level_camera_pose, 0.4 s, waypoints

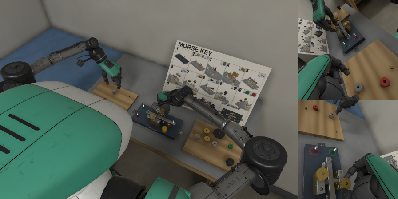R 70 777 589, 3 100 -2, -42 3 91, 10, tips 13 29 124, 17 65 125, 7 45 70, -10 42 62, -22 41 56. L -176 771 742, 0 100 0, -88 0 47, 32, tips 15 -15 124, 15 -80 126, 6 -44 74, -10 -40 66, -21 -39 59. Base. Camera 849, 0 77 64, 100 -1 0
R518694397503600498458503591010t500500500i500500500m500500500r500500500l500500500 L456693436500600500412500547032t500500500i500500500m500500500r500500500l500500500 B500500500

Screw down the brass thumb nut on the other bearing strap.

R518694397503600498458503591017t503496499i498504500l501500499
